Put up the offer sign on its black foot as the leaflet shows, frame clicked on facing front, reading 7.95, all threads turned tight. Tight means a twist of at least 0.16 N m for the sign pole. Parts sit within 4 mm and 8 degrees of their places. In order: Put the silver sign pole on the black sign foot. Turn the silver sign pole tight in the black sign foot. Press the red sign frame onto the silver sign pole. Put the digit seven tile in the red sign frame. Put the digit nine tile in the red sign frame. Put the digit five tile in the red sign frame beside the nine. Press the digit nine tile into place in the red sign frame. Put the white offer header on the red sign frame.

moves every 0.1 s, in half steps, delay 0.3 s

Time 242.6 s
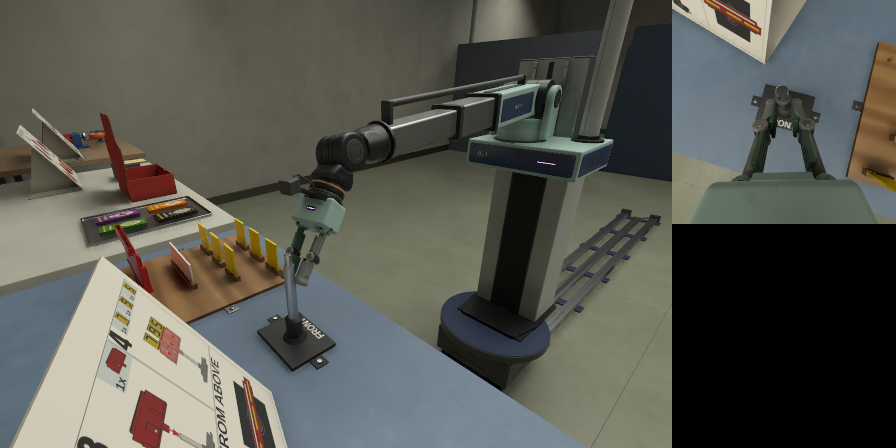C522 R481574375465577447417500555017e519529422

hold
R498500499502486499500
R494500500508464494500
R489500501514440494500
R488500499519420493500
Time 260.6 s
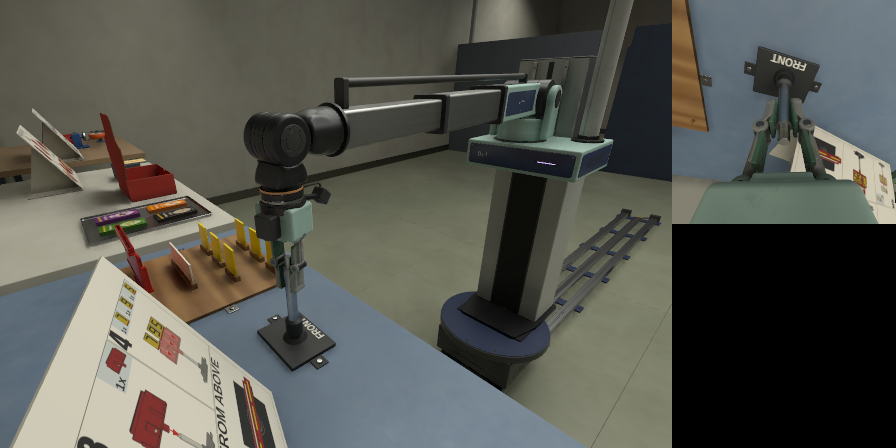C522 R478575371500600500584500446017e496518389

R500500500500492500500
R502500501500450500500
R500500500500402500500
R500500500500364500500
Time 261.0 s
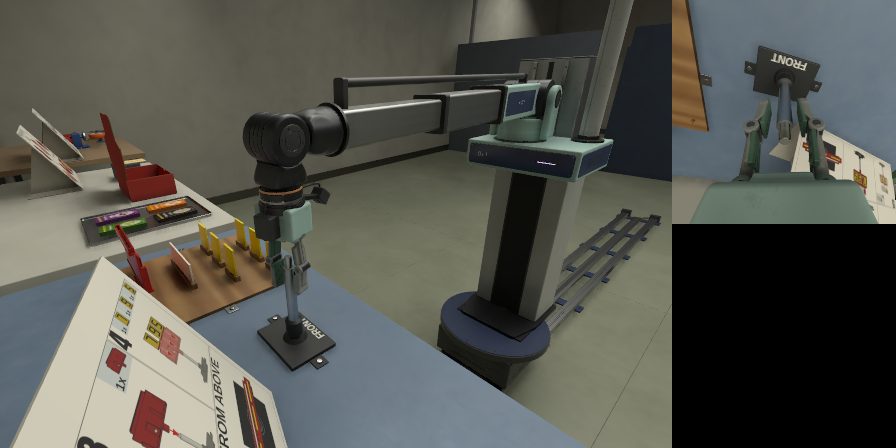C522 R478575371500600500584500446034e496518389

R500500500500348500500
R500500500500344500500
R500500500500342500500
R500500500501340498500
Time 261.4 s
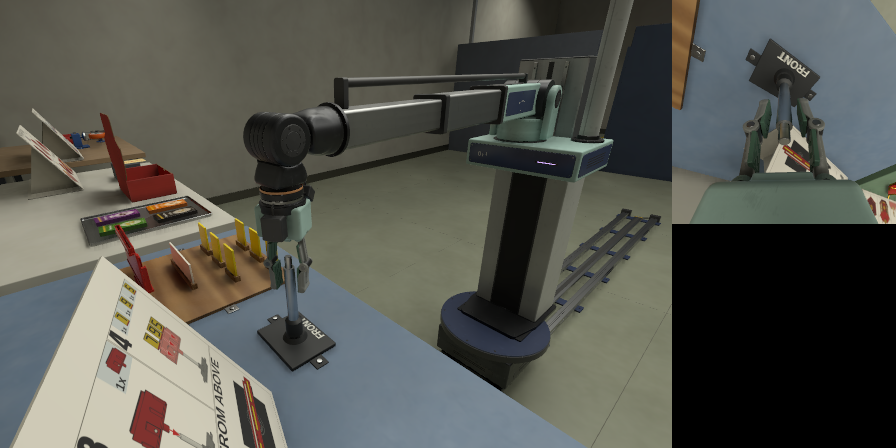C522 R478575371500600500599500485034e496518389

R500500500501340498500
R500500500500340500500
R500500500500340500500
R500500500500340500500
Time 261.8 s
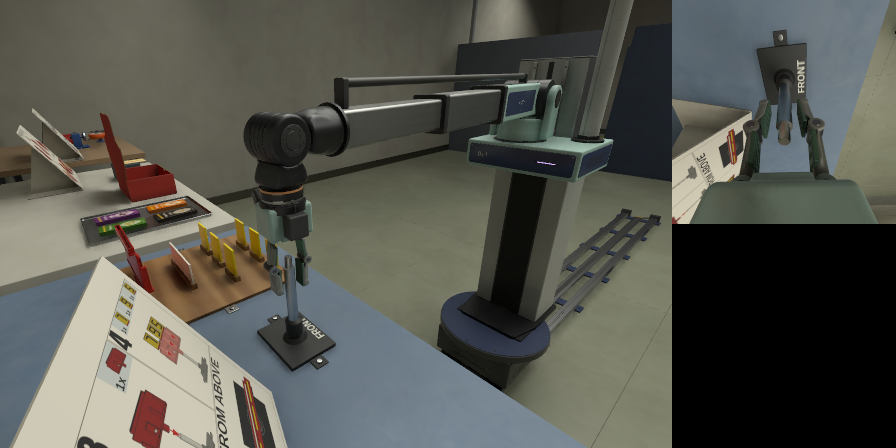C522 R478575371500600500574500567034e496518389

R500500500500342500500
R500500500500342500500
R500500500500342500500
R500500500500340500500
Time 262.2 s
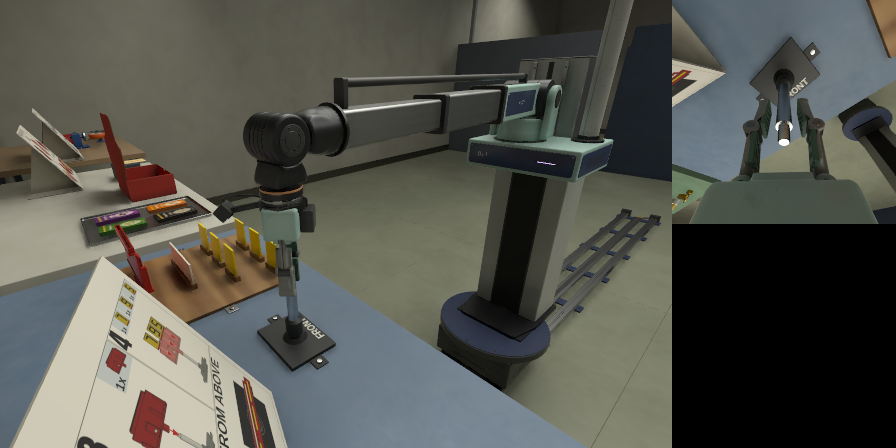C522 R478575371500600500493500600034e496518389

R500500500500340500500
R500500500500340500500
R500500500500340500500
R500500500500340500500
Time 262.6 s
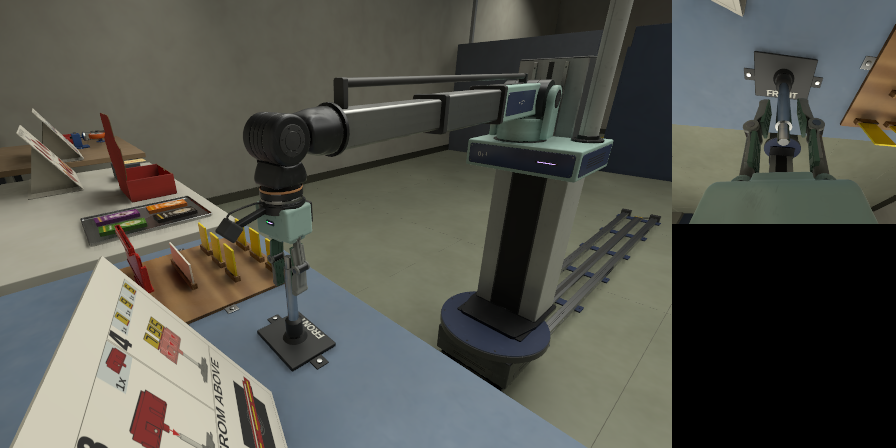C522 R478575371500600500418500558034e496518389

R500500500500340500500
R500500500500342500500
R500500500500350500466
R500500500500390500500
